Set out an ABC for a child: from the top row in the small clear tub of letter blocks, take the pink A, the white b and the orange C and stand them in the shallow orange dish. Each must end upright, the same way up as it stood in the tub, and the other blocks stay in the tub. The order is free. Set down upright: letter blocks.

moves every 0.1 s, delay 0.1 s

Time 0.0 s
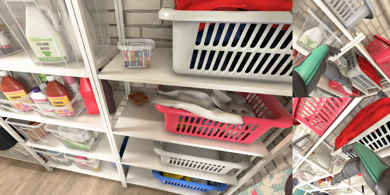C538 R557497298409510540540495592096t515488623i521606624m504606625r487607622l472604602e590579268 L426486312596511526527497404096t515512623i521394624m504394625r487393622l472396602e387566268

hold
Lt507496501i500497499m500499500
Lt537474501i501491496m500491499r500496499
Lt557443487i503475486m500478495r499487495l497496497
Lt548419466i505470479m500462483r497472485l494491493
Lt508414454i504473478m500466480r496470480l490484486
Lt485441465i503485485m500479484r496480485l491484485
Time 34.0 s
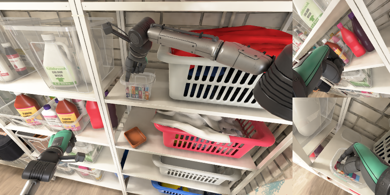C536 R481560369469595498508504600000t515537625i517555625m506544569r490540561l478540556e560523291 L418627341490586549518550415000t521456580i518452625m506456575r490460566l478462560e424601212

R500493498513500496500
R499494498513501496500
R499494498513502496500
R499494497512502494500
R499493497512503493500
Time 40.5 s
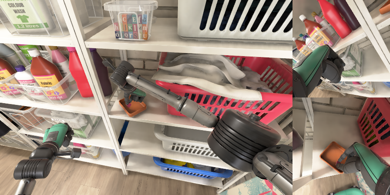C541 R479601359464593503565523572000t515537625i517555625m506544568r490541561l479540555e547559284 L416623329490586549518550415000t521456580i518452625m506456575r490460566l478462560e431598201

R502515517496503507500e493491502
R502515510497502504500e494495500
R501512504499501502500e497498500
R501510501500500501500
R501508500500500501500
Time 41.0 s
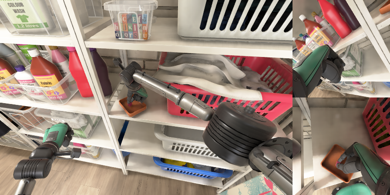C542 R479608365455589499565533568000t515537625i517555625m506544568r490541561l479540555e544555285 L416623329490586549518550415000t521456580i518452625m506456575r490460566l478462560e431598201

R501506500e501498501
R500503500
hold
hold
R500502500t501503499i500498499
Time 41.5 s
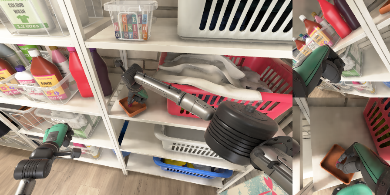C541 R480609365454589499565534568000t516537625i517556625m506544568r490541561l479540555e544555285 L416623330490586549518550415000t521456580i518452625m506456575r490460566l478462560e431598201

R501502501t500499500i500499500
R501502501i500501500e500496501
R501502501t500499500i500502500e500494502
R501502501t500498500i500503500e500495501
R501500501t500497500i500504500e500496501
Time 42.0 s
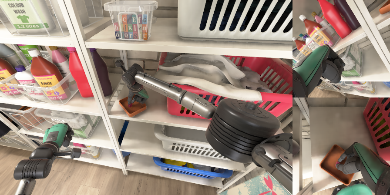C541 R480609366454589499565534568001t516534625i516557625m506544568r490541561l479540555e544553286 L416623330490586549518550415000t521456580i518452625m506456575r490460566l478462560e431598201

R500496500500500499500t499495499i499505500m500500502r500500502l500500502e500495502
R500492499501500498500m500499503l500499502e502493502
R499485494503499495500t499498499m500499503r500500503l500499503e506491503
R498480487505498493500t500501500m500500502e510489504
R497483480505497491500m500500502r500500502l500500502
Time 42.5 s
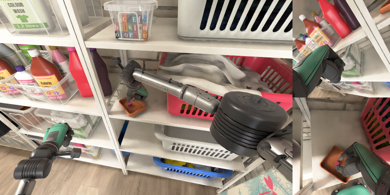C542 R480604364459591501566528570008t515530624i516562625m506543571r490541563l479539558e546549287 L416623329490587549518550415000t521456580i518452625m506456575r490460566l478462560e431598201

R497486475505495489500m500500502r500500502
R497490470505494489500m500501502
R496490466505493490500
R497489462505492490500
R498488458505491490500
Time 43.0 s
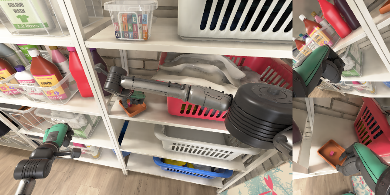C542 R479598349476597509562508578007t515531624i516562625m507544574r490541566l478539559e552546288 L416623329490587549518550415000t521456580i518452625m506456575r490460566l478462560e431598201

R499487454504491491500
R499487455504491492500
R500491472502494495500
R500497490500498498500
hold
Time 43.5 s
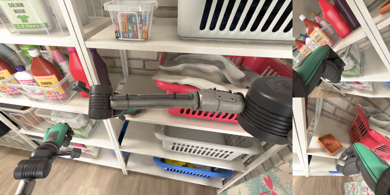C541 R479592330488598514551494586007t515531624i516562625m507544574r490541566l478539559e557543289 L416623330490586549518550415000t521456580i518452625m506456575r490460566l478462560e431598201

hold
hold
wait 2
R499500500
hold
hold
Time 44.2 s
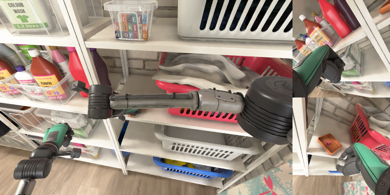C542 R479592330488598514551495586007t515531624i516562625m507544574r490541566l478539559e557543289 L416623329490586549518550415000t521456580i518452625m506456575r490460566l478462560e431598201

hold
R500498499 L500498500
R500493499e499506497 L500494500e501496500
R500487499501500500500e499507494 L500488500e502490500
R500483500e498502492 L500482500e502485500
R500479499e497497491 L501478499e502483500
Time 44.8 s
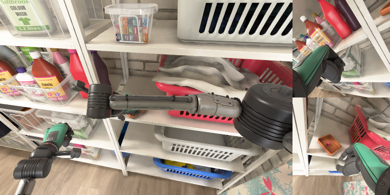C541 R479591330488598514551494586007t515531624i516562625m507544574r490541566l478539559e557547288 L416623330490586549518550415000t521456580i518452625m506456575r490460566l478462560e431598202

R499475499e497495491 L501474500e501482500
R499475500e497492492 L500475500e501481501
R500478500e497490492 L500478500e501481500
R500480500e497488493 L500480500e501481500
R500480500e497488493 L500480500e501481500
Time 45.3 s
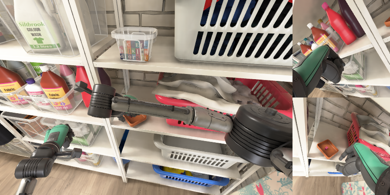C539 R480591334488598514551494586007t515531624i516562625m507544574r490541566l478539559e557556288 L417622335490586549518550415000t521456580i518452625m506456575r490460566l478462560e432601206

R500479500e497488493 L500479500e501481500
R499480500e497487494 L500480500e501480500
R499481499e497487494 L500481500e501480500
R500480500e498487494 L500480500e501480500
R501480500e498487494 L500480500e501480500
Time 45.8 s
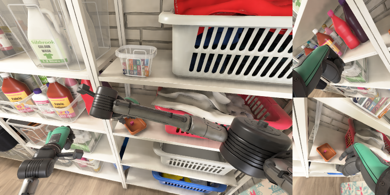C537 R480592338488598514551494586007t515531624i516562625m507544574r490541566l478539559e555561287 L418624338490586549518550415000t521456580i518452625m506456575r490460566l478462560e433603210

R500481500500499499500e497488494 L500481500e501480500
R500481500e497488494 L501481500e501480500
R500481500500500500500e497489494 L501481499e502480500
R500481500e497489494 L500481499e502480500
R499481500e496490493 L500481500e501480500
